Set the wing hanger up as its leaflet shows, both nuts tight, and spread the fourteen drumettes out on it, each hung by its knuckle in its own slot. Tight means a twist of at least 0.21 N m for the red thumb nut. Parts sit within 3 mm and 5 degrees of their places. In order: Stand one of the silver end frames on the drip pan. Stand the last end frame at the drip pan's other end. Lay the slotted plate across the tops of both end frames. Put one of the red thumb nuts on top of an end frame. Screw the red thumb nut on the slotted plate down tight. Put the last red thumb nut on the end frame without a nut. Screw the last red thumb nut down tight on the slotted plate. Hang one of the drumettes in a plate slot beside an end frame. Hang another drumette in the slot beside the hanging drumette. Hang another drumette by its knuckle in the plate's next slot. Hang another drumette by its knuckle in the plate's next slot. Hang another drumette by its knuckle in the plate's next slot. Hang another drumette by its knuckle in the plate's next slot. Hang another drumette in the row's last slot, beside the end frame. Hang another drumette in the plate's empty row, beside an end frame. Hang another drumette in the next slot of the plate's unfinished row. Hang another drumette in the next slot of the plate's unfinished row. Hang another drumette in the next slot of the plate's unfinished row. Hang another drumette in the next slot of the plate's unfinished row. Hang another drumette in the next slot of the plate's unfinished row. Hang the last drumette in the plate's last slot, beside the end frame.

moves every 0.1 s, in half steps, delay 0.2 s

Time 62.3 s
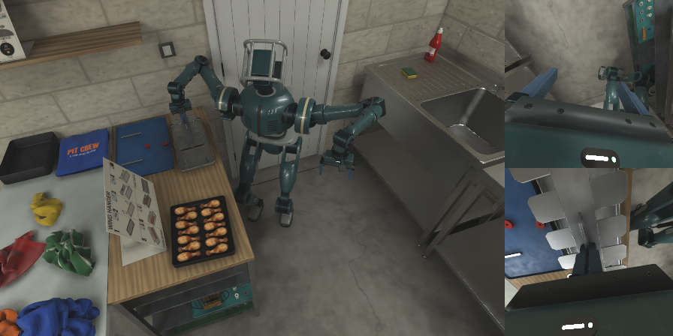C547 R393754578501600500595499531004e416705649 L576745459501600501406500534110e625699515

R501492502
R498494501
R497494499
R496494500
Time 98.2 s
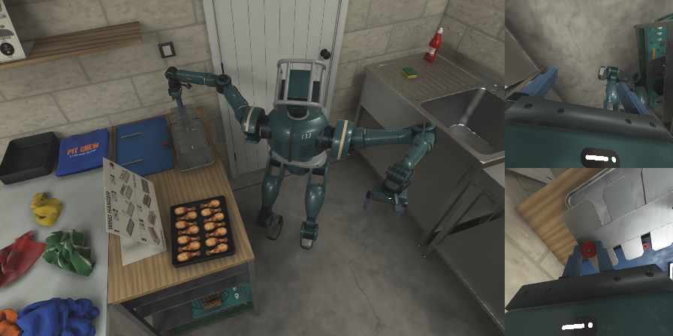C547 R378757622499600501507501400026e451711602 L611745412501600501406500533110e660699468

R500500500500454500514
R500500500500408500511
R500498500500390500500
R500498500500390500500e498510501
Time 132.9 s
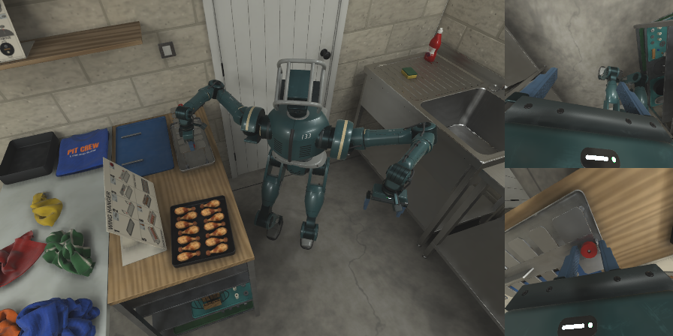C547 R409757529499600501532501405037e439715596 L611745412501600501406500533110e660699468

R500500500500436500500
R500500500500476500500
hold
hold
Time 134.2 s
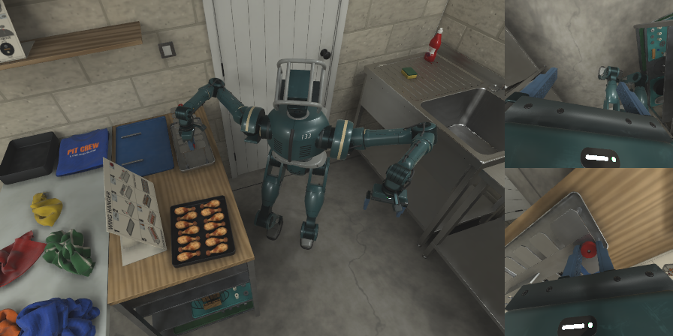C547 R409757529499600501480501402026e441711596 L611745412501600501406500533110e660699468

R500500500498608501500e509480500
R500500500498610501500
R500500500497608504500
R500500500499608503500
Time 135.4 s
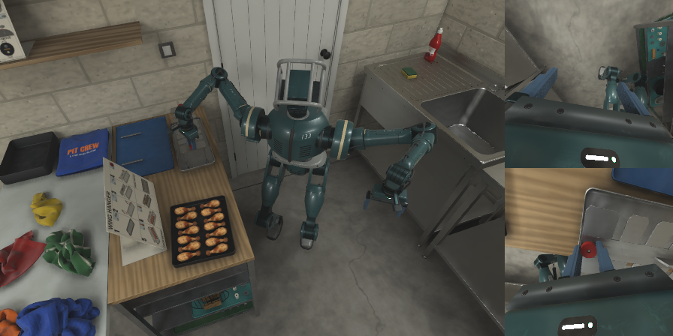C547 R409757529499600501450499586026e447695593 L611745412501600501406500533110e660699468

R502500499498608501500e497510504
R502500499498608501500e500500500
R502500499498608501500e498504501
R502500499498608501500e503498501
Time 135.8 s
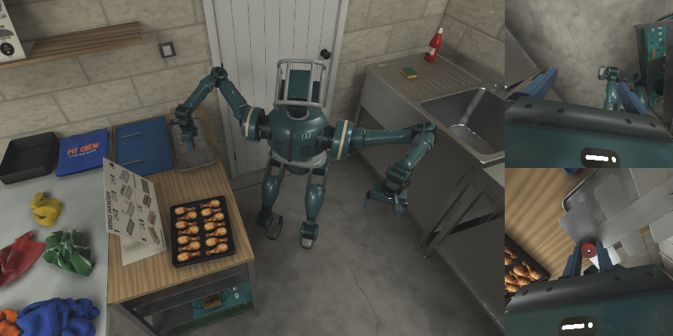C547 R409757529499600501527499596026e447695593 L611745412501600501406500533110e660699468

R500500500498608501500e499508503
R500500500498610501500e503500501
R500500500498610501500
R502500499499602503500e513470491
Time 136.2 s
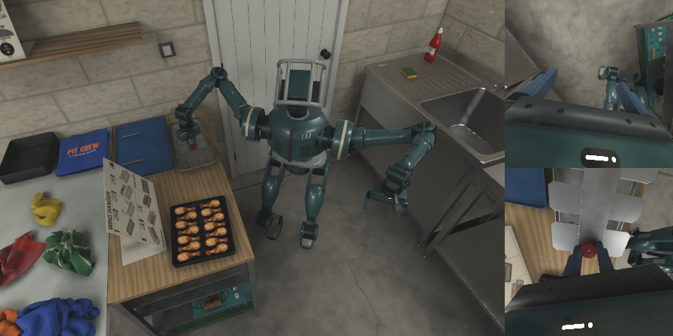C547 R409757529500600501588500548026e446696593 L611745412501600501406500533110e660699468

R502500499499564503500
hold
R500500500
hold
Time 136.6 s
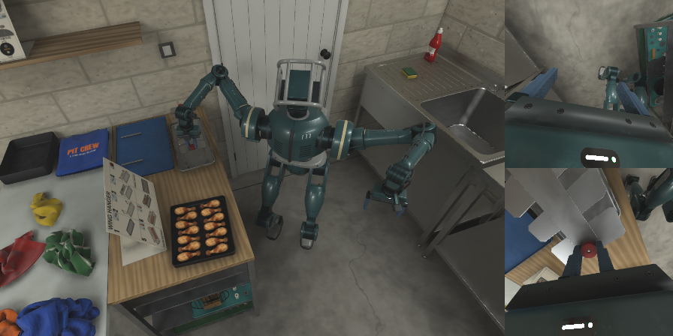C547 R409757529500600501600501491026e448691592 L611745412501600501406500533110e660699468

hold
R500500500500456500515
R500500500500410500510
R500500500500392500500
R500500500502392499500e485536510
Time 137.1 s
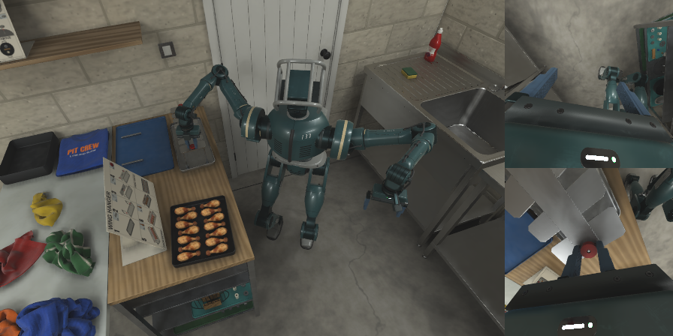C547 R409757529500600501599500513037e447694593 L611745412501600501406500533110e660699468

R500500500502392499500
R498500501502392499500
R500500500500392500500e488534506
R500500500500392500500
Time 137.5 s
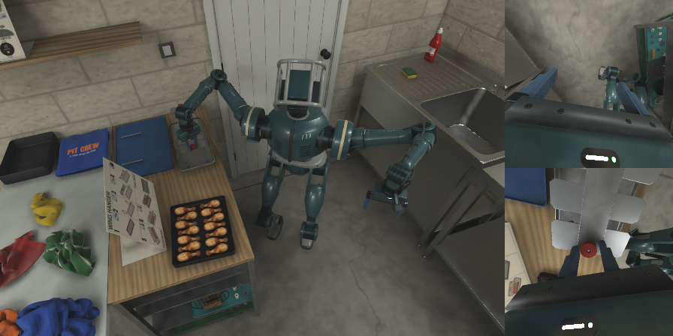C547 R409757529500600501560500580036e445701595 L611745412501600501406500533110e660699468

R500500500502392499500
R500500500502392499500
R500500500500392500500e492526502
R500500500500392500500
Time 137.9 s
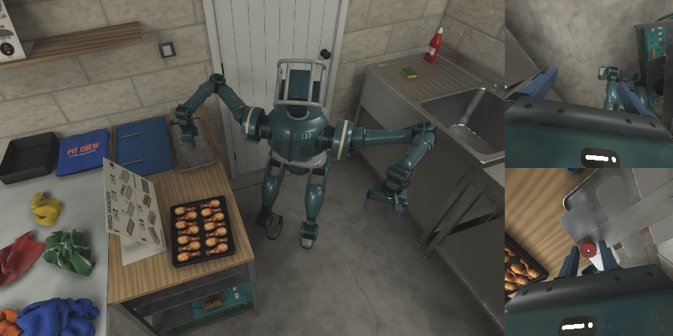C547 R409757529500600501484499599036e442707596 L611745412501600501406500533110e660699468

R500500500502392499500e489528501
R500500500502392499500
R500500500502392499500
R500500500502392499500
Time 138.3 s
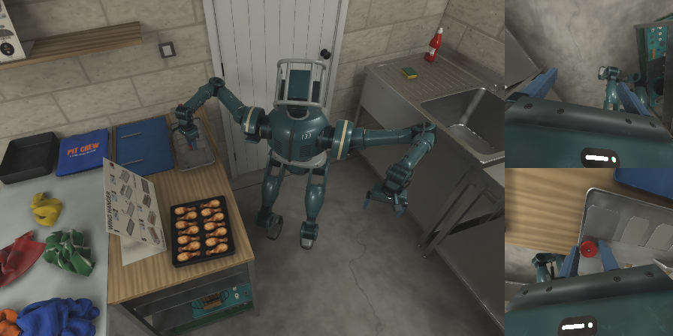C547 R409757529499600501418499557036e440713596 L611745412501600501406500533110e660699468

R500500500502392499500
R500500500499392498500e503498501
R500502500499390498500
R500500500502392499500
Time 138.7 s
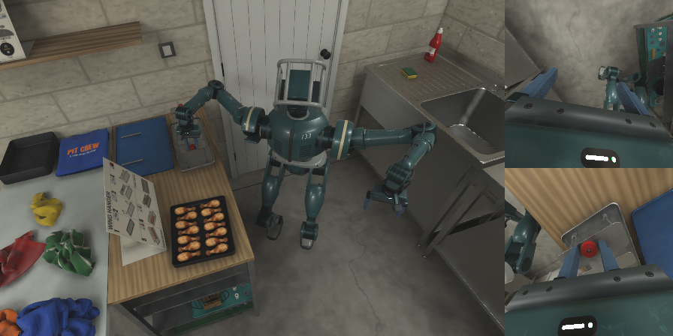C547 R409757529499600501402499480036e440715596 L611745412501600501406500533110e660699468

R500500500502392499500e500498500
R500500500502392499500
R500500500502392499500
R500500500500392500500e503496501
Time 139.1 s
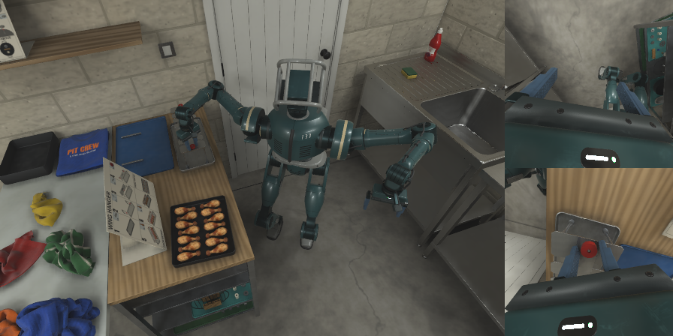C547 R409757529499600501446501416036e440715596 L611745412501600501406500533110e660699468

R500500500501392497500
R500500500502390499500
R500500500500390500500
R500500500500400500500
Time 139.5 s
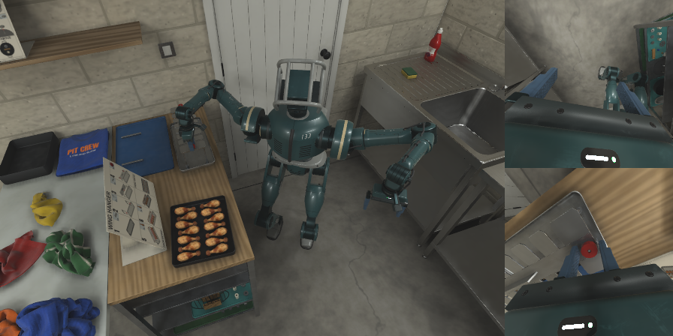C547 R409757529500600501523501403036e439716596 L611745412501600501406500533110e660699468

R500500500502438499500
R500500500502476499500
hold
hold
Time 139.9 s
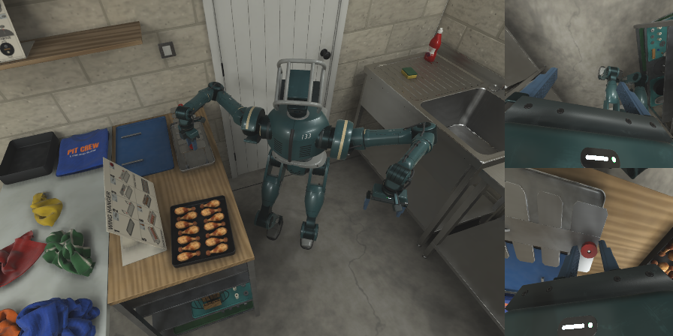C547 R409757529499600501573501432036e439718596 L611745412501600501406500533110e660699468

hold
R500500500500546500478
R500500500498590501500
R500500500498606501500e504488500
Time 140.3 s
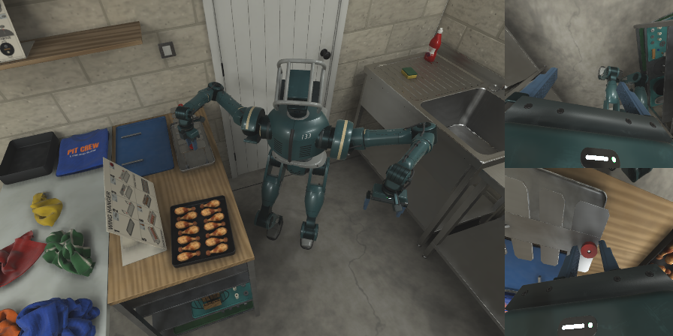C547 R409757529500600501564501424035e439717596 L611745412501600501406500533110e660699468

R500500500498608501500
R500500500498608501500
R500500500498608501500
R500500500498608501500
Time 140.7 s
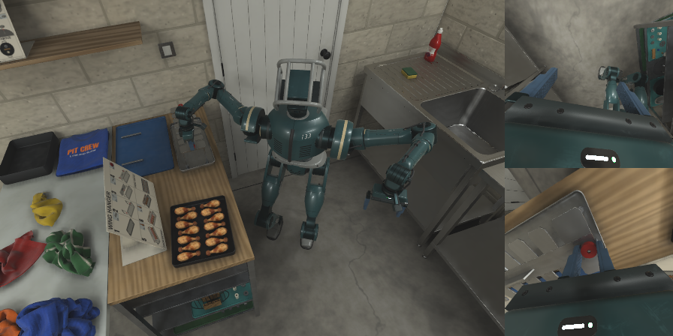C547 R409757529499600501491501400027e440713596 L611745412501600501406500533110e660699468

R500500500499608503500e505482497
R500500500499608503500
R500500500499608503500
R500500500499610503500
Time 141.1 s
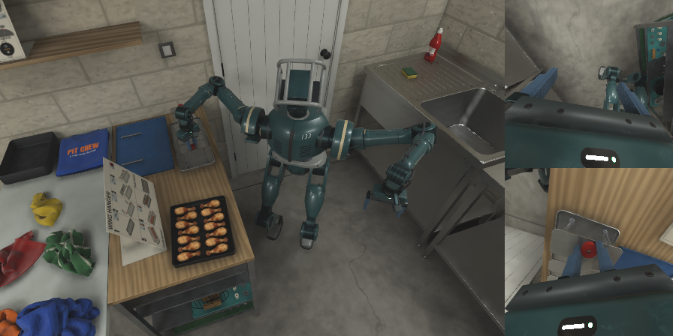C547 R409757529500600501422500437027e442708596 L611745412501600501406500533110e660699468

R500500500499608503500
R500500500499608503500
R500500500499608503500
R500500500499608503500e514472497
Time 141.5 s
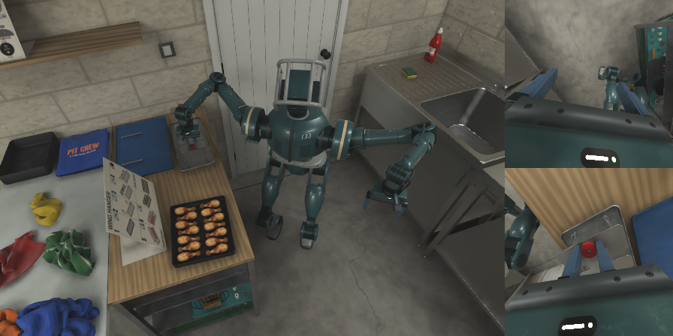C547 R409757529500600501401500513027e444701595 L611745412501600501406500533110e660699468

R500500500499608503500
R500500500499608503500e511476495
R502500499499608503500e504494498
R502500499501608502500e499498498
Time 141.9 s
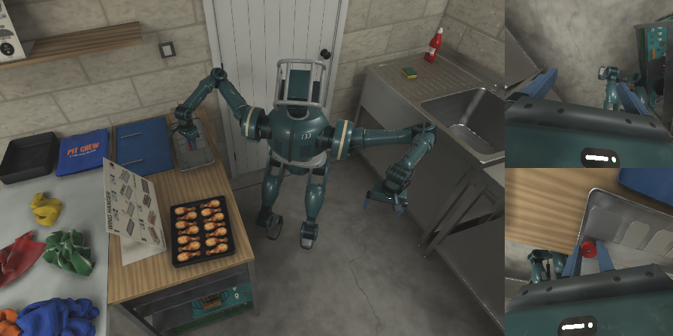C547 R409757529500600500441500580027e447695593 L611745412501600501406500533110e660699468

R502500499501608502500e498504501
R502500499499608503500e500500500
R502500499498608501500e498504501
R502500499498608501500e500500500
